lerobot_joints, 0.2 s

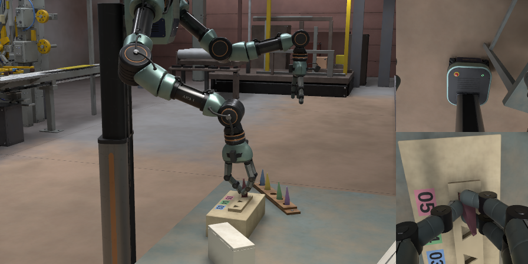R joints -14 48 80 58 -61 8, 366 -521 918, 15 9 -98, 94 -33 11, 0, tips 0 -7 145, 12 6 146, -12 6 146. L joints 43 -17 60 -12 -104 99, 614 92 1105, 0 0 -100, 0 -100 0, 126, tips 0 75 145, 12 -74 147, -12 -74 147. Torso joints 945. Base. Camera 298 -1989 1395, -4 98 -20, 100 4 0
{"right_j1.pos": -14.4, "right_j2.pos": 48.4, "right_j3.pos": 79.9, "right_j4.pos": 58.3, "right_j5.pos": -61.3, "right_j6.pos": 7.6, "right_grip.pos": 0, "right_thumb_x.pos": 0.0, "right_thumb_y.pos": -6.6, "right_thumb_z.pos": 144.6, "right_index_x.pos": 11.5, "right_index_y.pos": 6.2, "right_index_z.pos": 145.8, "right_middle_x.pos": -11.5, "right_middle_y.pos": 6.3, "right_middle_z.pos": 146.0, "left_j1.pos": 43.3, "left_j2.pos": -16.6, "left_j3.pos": 59.9, "left_j4.pos": -12.4, "left_j5.pos": -104.2, "left_j6.pos": 98.5, "left_grip.pos": 100, "left_thumb_x.pos": 0.0, "left_thumb_y.pos": 75.1, "left_thumb_z.pos": 145.4, "left_index_x.pos": 11.5, "left_index_y.pos": -74.1, "left_index_z.pos": 146.5, "left_middle_x.pos": -11.5, "left_middle_y.pos": -74.1, "left_middle_z.pos": 146.5, "t1.pos": 945.0, "forward.pos": 0.0, "left.pos": 0.0, "turn_left.pos": 0.0}

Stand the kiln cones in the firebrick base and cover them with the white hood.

{"right_j1.pos": -14.3, "right_j2.pos": 48.0, "right_j3.pos": 79.6, "right_j4.pos": 57.9, "right_j5.pos": -61.1, "right_j6.pos": 7.4, "right_grip.pos": 0, "right_thumb_x.pos": 0.0, "right_thumb_y.pos": 2.1, "right_thumb_z.pos": 140.5, "right_index_x.pos": 11.5, "right_index_y.pos": 0.4, "right_index_z.pos": 143.2, "right_middle_x.pos": -11.5, "right_middle_y.pos": -1.0, "right_middle_z.pos": 143.3, "left_j1.pos": 43.3, "left_j2.pos": -16.6, "left_j3.pos": 59.9, "left_j4.pos": -12.4, "left_j5.pos": -104.2, "left_j6.pos": 98.5, "left_grip.pos": 100, "left_thumb_x.pos": 0.0, "left_thumb_y.pos": 75.2, "left_thumb_z.pos": 145.4, "left_index_x.pos": 11.5, "left_index_y.pos": -74.1, "left_index_z.pos": 146.5, "left_middle_x.pos": -11.5, "left_middle_y.pos": -74.1, "left_middle_z.pos": 146.5, "t1.pos": 945.0, "forward.pos": 0.0, "left.pos": -0.1, "turn_left.pos": 0.0}
